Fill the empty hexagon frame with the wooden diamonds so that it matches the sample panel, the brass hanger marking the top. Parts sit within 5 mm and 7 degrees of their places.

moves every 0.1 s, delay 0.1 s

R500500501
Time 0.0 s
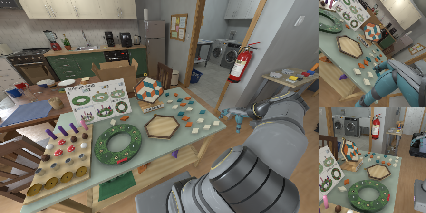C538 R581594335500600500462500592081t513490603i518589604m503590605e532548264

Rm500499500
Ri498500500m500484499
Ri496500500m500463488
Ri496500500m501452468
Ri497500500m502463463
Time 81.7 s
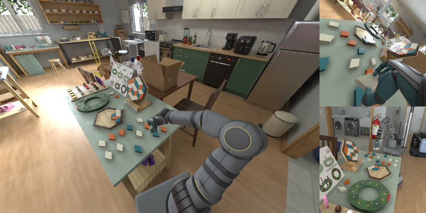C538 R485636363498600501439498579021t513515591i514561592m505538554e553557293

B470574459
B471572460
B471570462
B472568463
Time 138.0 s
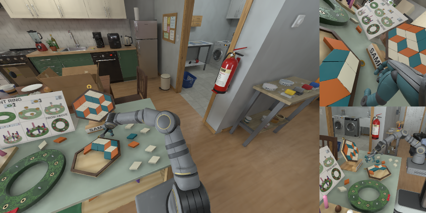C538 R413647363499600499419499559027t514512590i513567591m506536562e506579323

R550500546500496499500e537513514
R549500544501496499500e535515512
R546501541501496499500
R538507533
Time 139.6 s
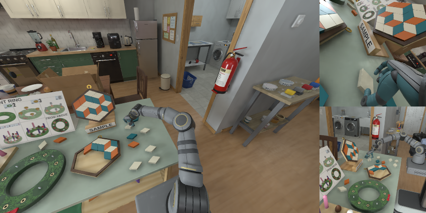C538 R439654386500600500415500552027t513512590i513567591m506536562e525589331

R499508498
R500508498
R501505499
hold
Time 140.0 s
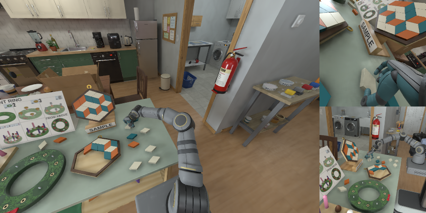C538 R439656386500600500415500552027t513512590i513567591m506536562e525590331

hold
hold
Rt500502500i500497500
Rt500504500i501495500
Rt500504500
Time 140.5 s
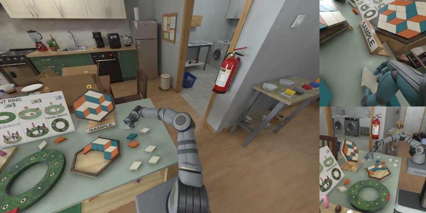C538 R439657385500600500415500552027t513512590i513566591m506536562e525590331

Rt500504500i500495500
Ri500495500
Rt500501500i500498500
Rt500500499
Rt500502499i501497498m500500498
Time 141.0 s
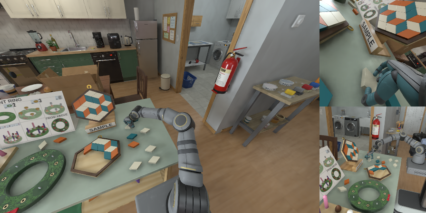C538 R439657385500600500415500552021t513515591i514561592m506536562e525590331

R500498500m500500497
R500489500t500504500i501495499
R499478498m500500497
R491469489500501500500m500500497
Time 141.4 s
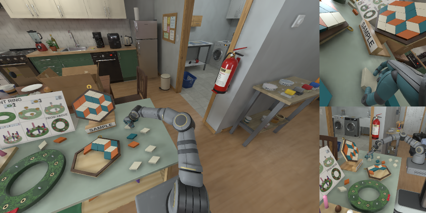C538 R439655385500600500415500552021t513515591i514561591m506536559e525589331

R481467477500502500500t500504499
R469476463500503501500e485475488
R462487453499503501500m500500498e478476487
R457496448499504501500e473479486
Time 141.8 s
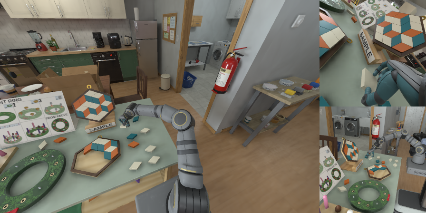C538 R432646377500600500416500554021t513515591i514561592m506536556e523582328

R456499447499504501500
R455499447499504501500
R456499447499504501500
R456499447499504501500
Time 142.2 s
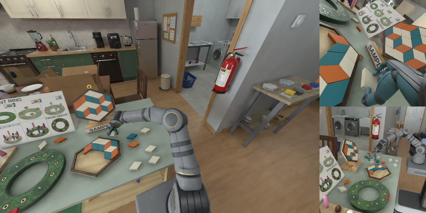C538 R417645360499600499418500558021t513515591i514561592m506537555e513576323

R457499447500504501500e463494482
R458499449500504501500e465499484
R460499452
R465500458499503501500
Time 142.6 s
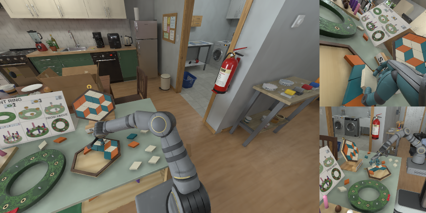C538 R403645342498600499421499562021t513515591i514561592m506537555e501573317

R472502465
R481505477499502501500
R490509486
hold
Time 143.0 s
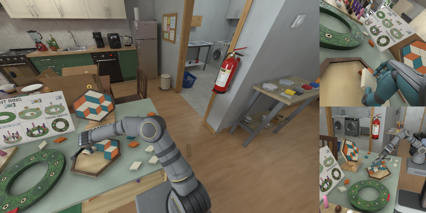C538 R393646331497600498423499564021t513515591i514561592m506537555e492574313

hold
hold
R501500501
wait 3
R500504500500501500500
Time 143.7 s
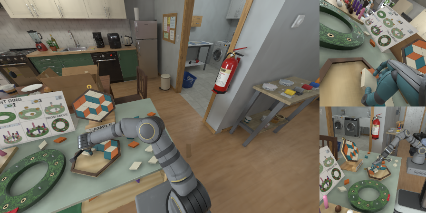C538 R393648330497600498423499564021t513515591i514561592m506537555e490575312

R499508499501502500500
R499512500
R500512501
R502508503
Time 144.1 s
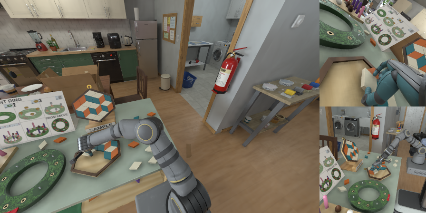C538 R392651330497600499424499565021t513515591i514561592m506537555e489576312

R502505505
hold
R501500504
hold
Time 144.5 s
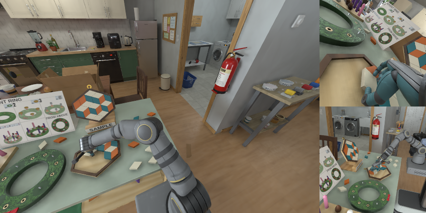C538 R392653331497600499424499565021t513515591i514561592m506537555e488577312

hold
hold
Rt501503499i500496499m500501499
R501500501t500501500i500499500m500501500
Rt500499500i500501500m500499500
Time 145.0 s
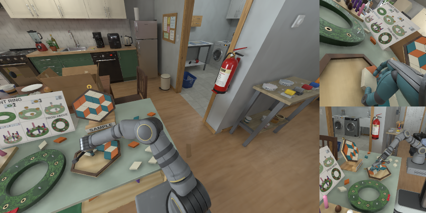C538 R392653331497600499424499565021t513515591i514561592m506537555e488577312

Rt499498500i500502500m500499501
R501499500t499497500i500503500
R501497500t500497500i500503500
R504489502t499497500i499504500
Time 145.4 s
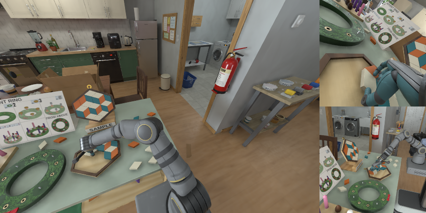C538 R392653331497600499424499565023t513514591i514562592m506536555e488577312

R510481506t500499500i499504500m500500502
R526481515500501499500i499502500m500500504
R543488525m500500505e535481506
R556495532t500500499m500500505e543479506
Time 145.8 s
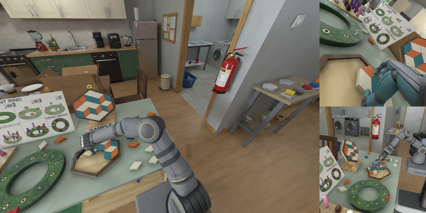C538 R395649333497600499424499565027t513511591i513567592m506536557e492574312

R562498535500501499500e546480504
R563499535500502499500e545481500
R563500535
R563500535500502499500
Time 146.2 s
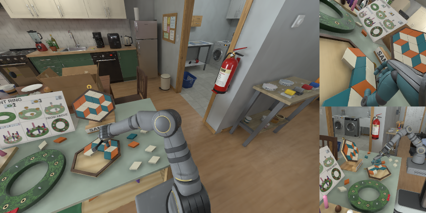C538 R415648344498600499425499566027t513512590i513567592m506536562e506567314

R563499536500502499500
R563499536500502499500e542495498
R563499536e543499500
R562500535500502499500e545504501
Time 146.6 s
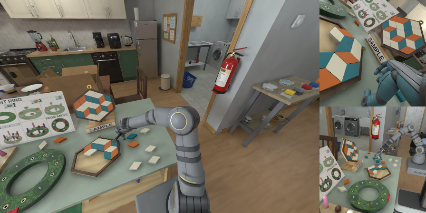C538 R433647354498600499427499568027t513512590i513567592m506536562e520563312

R562499535
R560500534500502499500
R557500533
R548507527500501499500
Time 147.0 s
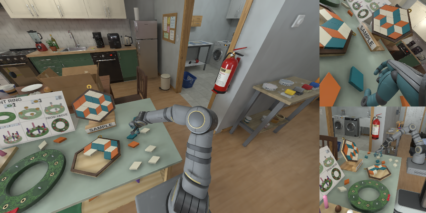C538 R454647366499600499428500569027t513512590i513567592m506536562e535564313

R536513520
R522518512
R511517506
R503512502
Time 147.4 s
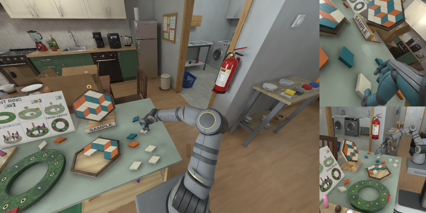C538 R469650375500600499428500570027t513512590i513567592m506536562e544569314

hold
hold
hold
hold
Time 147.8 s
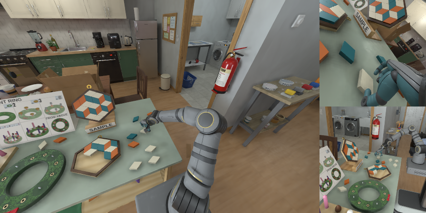C538 R471654376500600499429501570027t513512590i513567592m506536562e544569314

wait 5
R500500500
hold
hold
R500504499501501500500
R499507498
R499509498
R500508499
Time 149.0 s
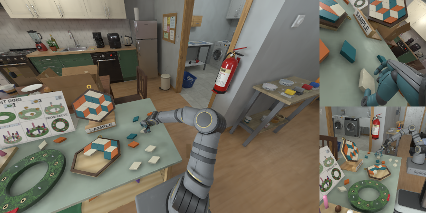C538 R471655375500600500429500571027t513512590i513567592m506536562e542568314

R500505500
hold
hold
hold
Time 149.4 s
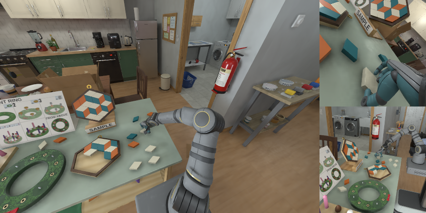C538 R470657375500600500429500571027t513512590i513567592m506536562e541568315

Rt500502500i500497500
Rt501504500i501495500
Rt501504500i501495500
Rt501504500i501495500
Ri500495500
Rt500498500i500499499
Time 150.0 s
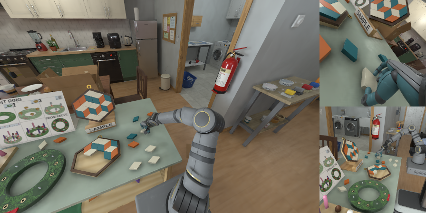C538 R470657375500600500429500571021t514515590i514561592m506536562e541568315

Rt499501500i500497499m500500499
Rt500503499i501497498m500500497
R500498501i501496499
R500490501t500504499m500500497
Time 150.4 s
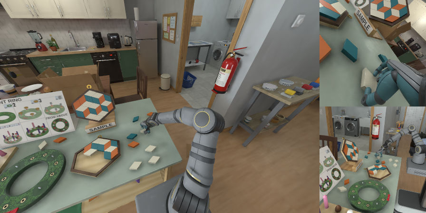C538 R470657375500600500429500571021t514515591i514561592m506536560e541568315

R499480499m500500497e509498495
R490470492e505493491
R477467484m500500497
R462475474499499501500
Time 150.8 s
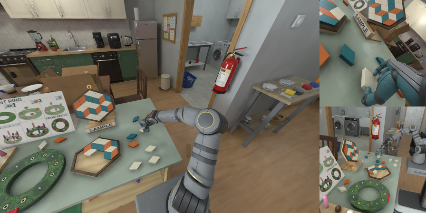C538 R469650374500600500429500571021t514515591i514561592m506536557e543568313

R451486466499498501500
R446496462499497501500
R444499461499497501500m500501499
R444500461e461492496
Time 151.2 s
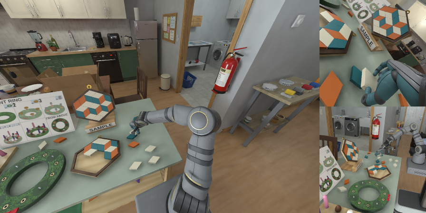C538 R453646363500600500428500569021t514516591i514561592m506536555e534562310

R444500461499498501500
R444500461500498501500
R445499461500497501500
R445499461
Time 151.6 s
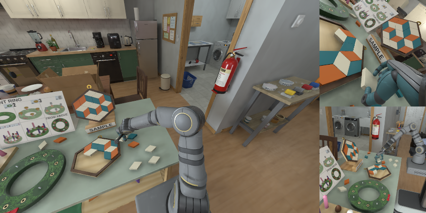C538 R434646350499600499426500567021t514516591i514561592m506537554e521560309

R445499462499498501500e465509504
R447500463499498501500e466513505
R450500465499498501500e467514505
R457500470500498501500e470513502
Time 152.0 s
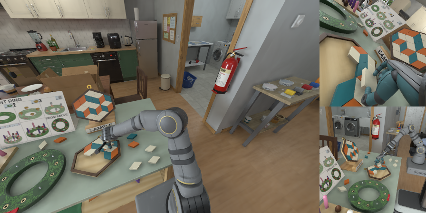C538 R418646338498600498425500566021t514516591i514561592m506537554e508562309

R465501475500498501500
R477505484
R487509490
R495508496
